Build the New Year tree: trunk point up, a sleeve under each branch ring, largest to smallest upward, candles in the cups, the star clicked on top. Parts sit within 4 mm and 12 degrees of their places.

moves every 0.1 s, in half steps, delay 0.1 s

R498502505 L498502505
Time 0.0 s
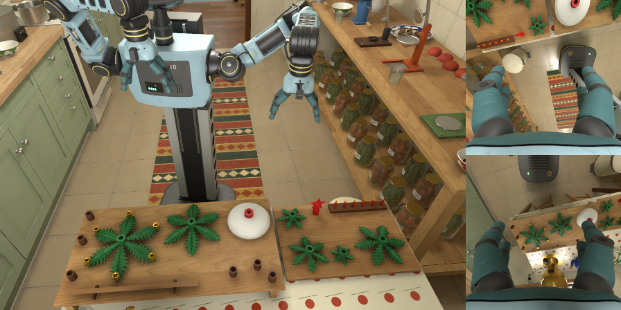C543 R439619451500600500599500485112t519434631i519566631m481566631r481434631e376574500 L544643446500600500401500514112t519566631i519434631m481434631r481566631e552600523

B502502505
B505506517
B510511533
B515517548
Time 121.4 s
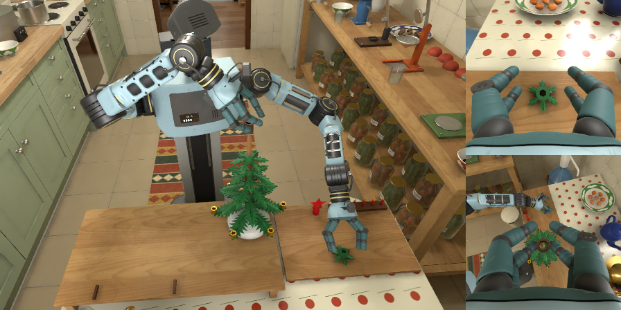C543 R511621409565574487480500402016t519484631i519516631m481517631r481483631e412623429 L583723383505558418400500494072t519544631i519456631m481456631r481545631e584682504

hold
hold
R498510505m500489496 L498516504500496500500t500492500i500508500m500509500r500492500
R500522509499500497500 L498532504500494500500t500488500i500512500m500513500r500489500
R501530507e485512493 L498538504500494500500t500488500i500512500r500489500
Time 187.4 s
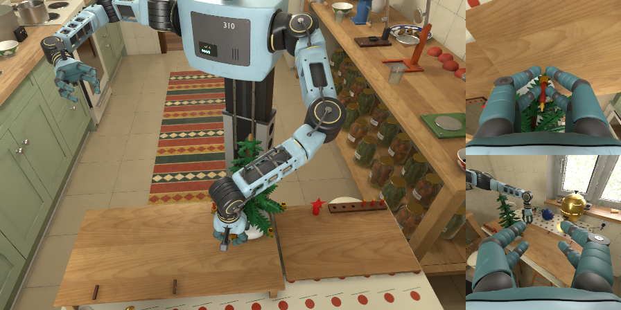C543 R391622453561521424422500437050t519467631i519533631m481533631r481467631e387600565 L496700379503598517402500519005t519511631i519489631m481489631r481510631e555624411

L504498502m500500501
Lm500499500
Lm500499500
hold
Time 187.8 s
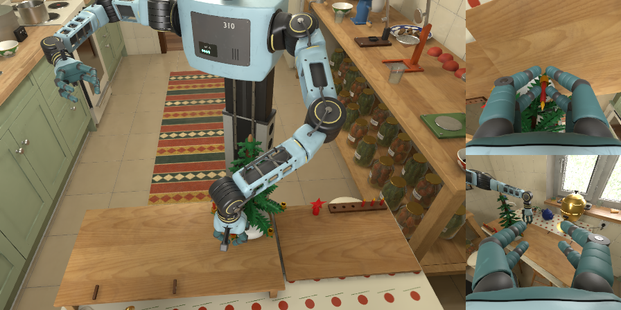C543 R391622453561521424422500437050t519467631i519533631m481533631r481467631e387600565 L496700380503598517402500519005t519511631i519489631m481489631r481511631e556624411

hold
Lr500499500
Lt500504500i500496500m500497500r500503500
Lt500509500i500491500m500491500r500509500
L504498502t500509500i500491500
hold
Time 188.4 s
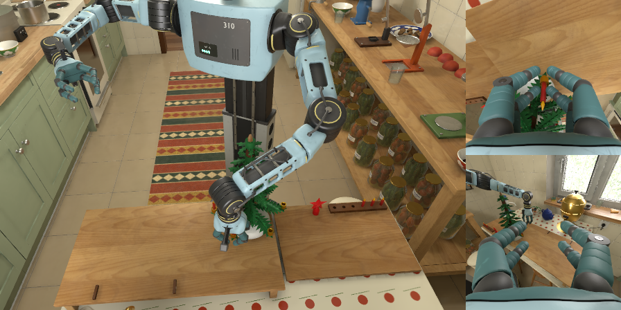C543 R391622453561521424422500437050t519467631i519533631m481533631r481467631e387600565 L496700380503598518402500519012t519514631i519486631m481486631r481514631e556624411

hold
hold
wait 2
L504496506
L504492511
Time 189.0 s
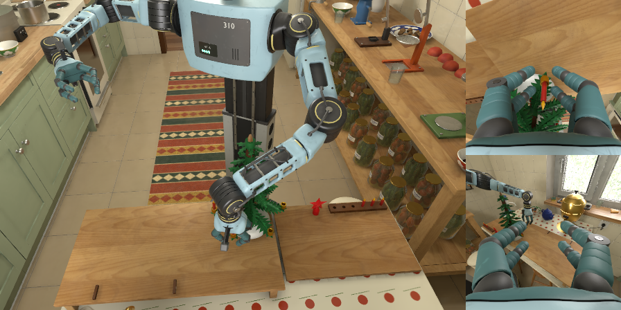C543 R391622453561521424422500437050t519467631i519533631m481533631r481467631e387600565 L496700380503598518402500519024t519520631i519480631m481480631r481520631e556624411

L506488511
L505486509
hold
L502494501
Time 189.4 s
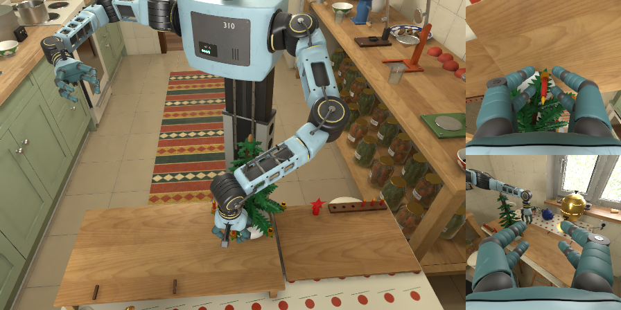C543 R391622453561521424422500437050t519467631i519533631m481533631r481467631e387600565 L497698381503598517402500519024t519520631i519480631m481480631r481520631e558623411

hold
hold
hold
Lt500495500i500505500m500505500r500495500
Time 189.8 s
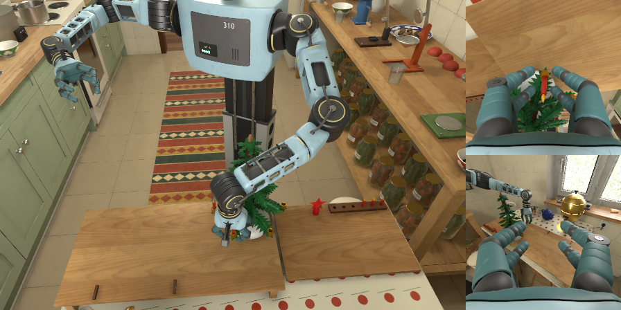C543 R391622453561521424422500437050t519467631i519533631m481533631r481467631e387600565 L497698381503598518402500519024t519520631i519480631m481480631r481520631e558623411

hold
Lt500495500i500505500m500505500r500495500
Lt500495500i500505500m500505500r500495500
Lt500495500i500505500m500505500r500495500
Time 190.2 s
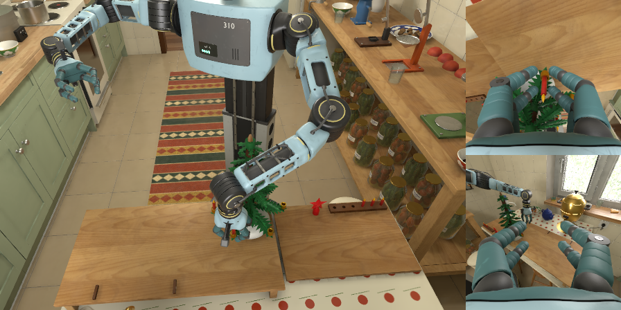C543 R391622453561521424422500437050t519467631i519533631m481533631r481467631e387600565 L497697381503598518402500519015t519515631i519484631m481484631r481516631e558623411

Lt500495500i500505500m500505500r500495500
Lt500495500i500505500m500505500r500495500
Lt500495500i500505500m500506500r500497500
Lt500495500i500505500m500501500r500500499
